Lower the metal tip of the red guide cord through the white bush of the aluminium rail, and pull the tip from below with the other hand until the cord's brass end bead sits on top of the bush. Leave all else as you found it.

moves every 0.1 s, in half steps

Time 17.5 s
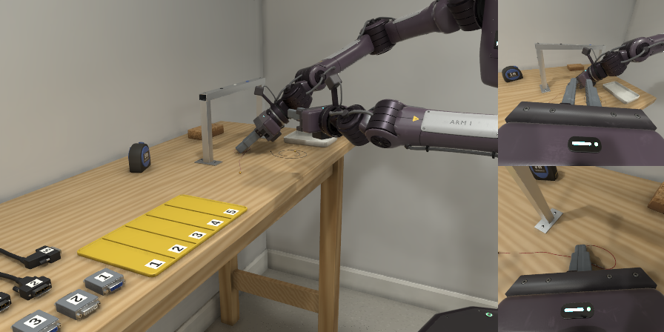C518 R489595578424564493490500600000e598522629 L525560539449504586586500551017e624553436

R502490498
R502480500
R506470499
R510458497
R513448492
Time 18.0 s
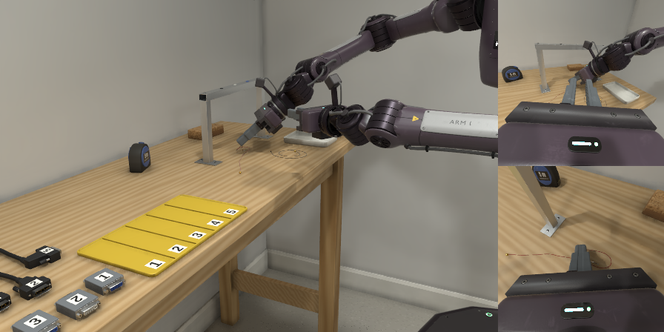C518 R490588577424564493490500600000e599520631 L525560539449504586586500551017e624553436

R517440490
R519434491
R517430493
R516428498
R513426504500500502500
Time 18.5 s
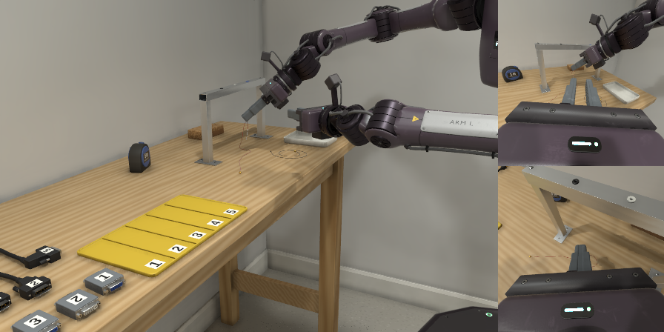C518 R494570576423564493490500600000e602514634 L525560539449504586586500551017e624553436

R509426509
R508426511500500502500
R506426511
R504424514500500502500
R504426516
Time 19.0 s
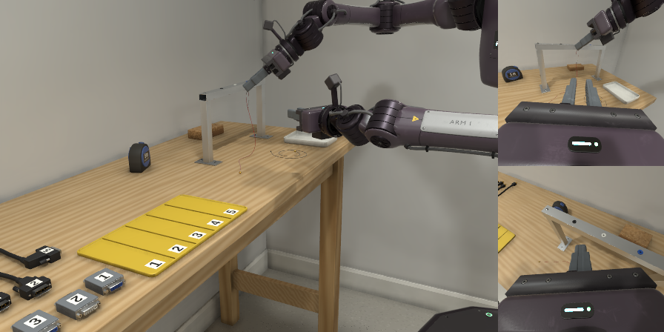C518 R495550580422562493490500600000e605509637 L525560539449504586586500551017e624553436

R506428515
R504430514500500502500
R498438514
R492450515
R486466516
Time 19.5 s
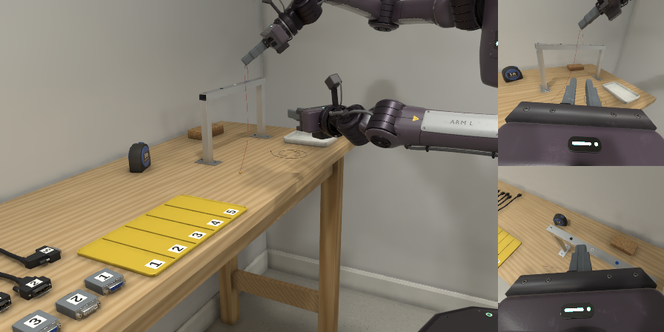C518 R494534584422562493490500600000e605506637 L525560539449504586586500551017e624553436

R480478517
R474488518500502502500
R474496516
R478500513
R481498511
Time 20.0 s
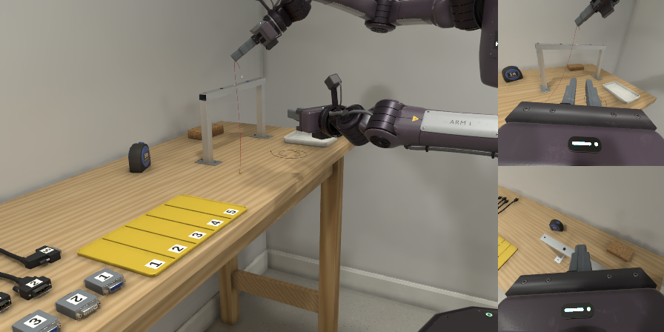C518 R487533589421561493491500600000e602507635 L524560539449504586586500551017e624553436

R489498506
R494496503
hold
hold
hold
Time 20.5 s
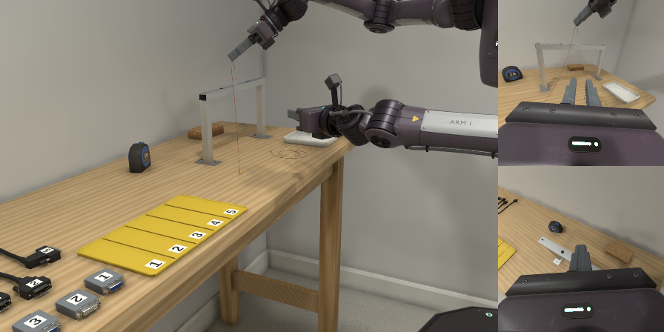C518 R485532590421561493491500600000e601507635 L525560539449504586586500551017e624553436

R502498500
hold
hold
hold
hold
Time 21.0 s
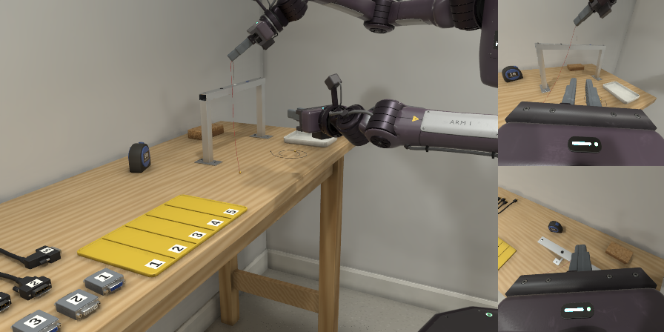C518 R485532590421561493491500600000e601507635 L525560539449504586586500551017e624553436

hold
hold
R506500497
R508504497
R508506497
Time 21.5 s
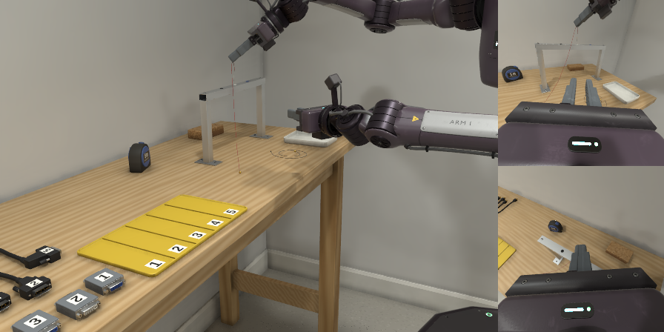C518 R486533590421561493491500600000e601507635 L525560539449504586586500551017e624553436

R507504495
R505504495
R504502497
hold
R504498499
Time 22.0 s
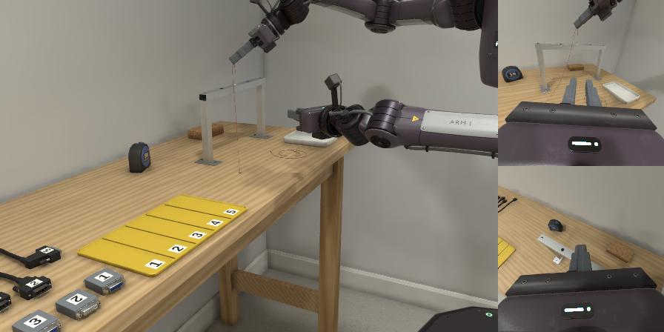C518 R486534589421561493491500600000e602507635 L525560539449504586586500551017e624553436

hold
hold
hold
hold
hold
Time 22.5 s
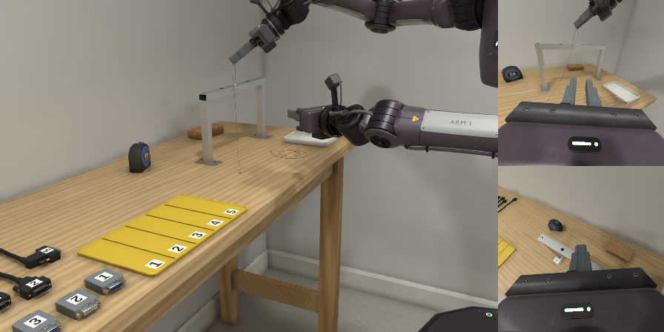C518 R486534589421561493491500600000e602507635 L525560539449504586586500551017e624553436

hold
R504500499
R504502499
R502504500
R502504498
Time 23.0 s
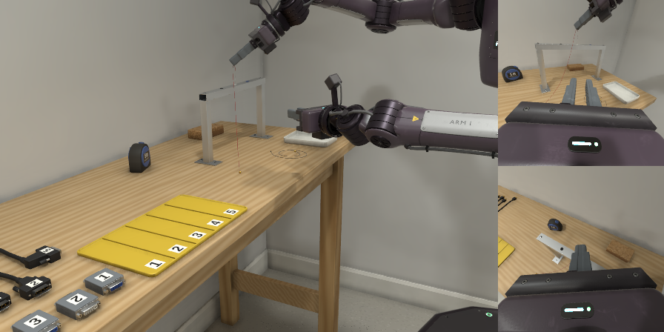C518 R486535589421561493491500600000e602507635 L525560539449504586586500551017e624553436

R504504497
R502504500
R500506502
R500508500
R500510500
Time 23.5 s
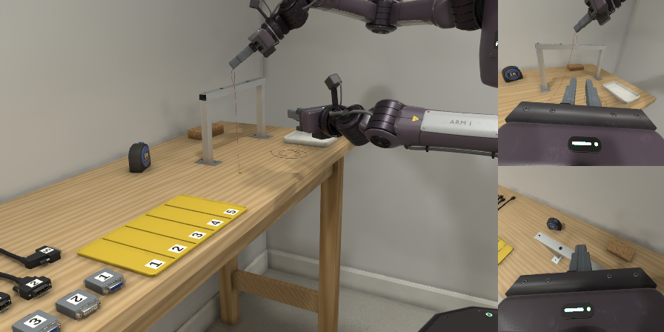C518 R486538590421561493491500600000e602508635 L525560539449504586586500551017e624553436

R500510500
R502510500
R504512499
R504516497
R504520497
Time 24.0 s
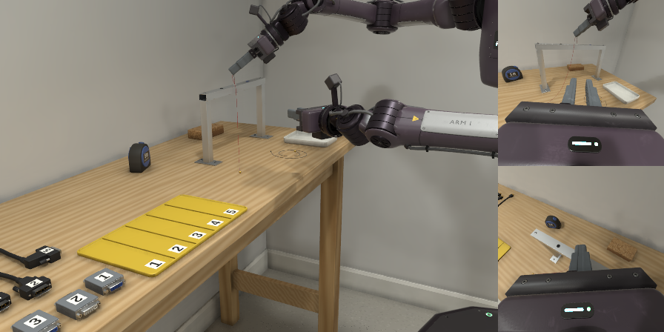C518 R485542590421561493491500600000e603508636 L525560539449504586586500551017e624553436

R506524497
R506520497
R504516497
hold
hold
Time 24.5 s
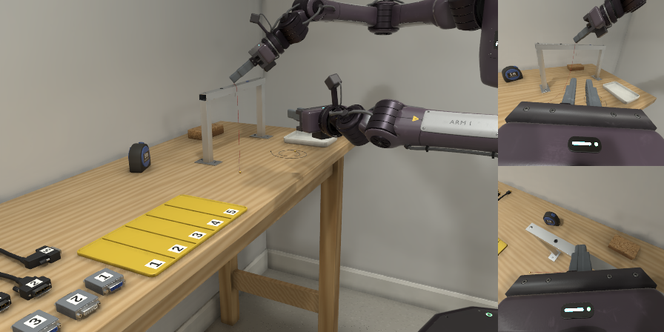C518 R486547590421561493491500600000e604509636 L525560539449504586586500551017e624553436

hold
hold
hold
R504498499
hold
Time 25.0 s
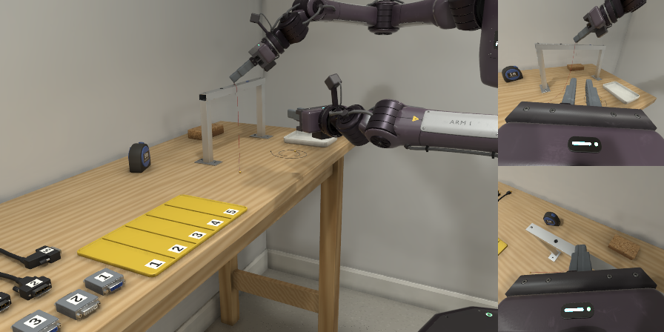C518 R486547590421561493491500600000e604509636 L525560539449504586586500551017e624553436

hold
hold
hold
R502498498500500500510
R502498498500500500508
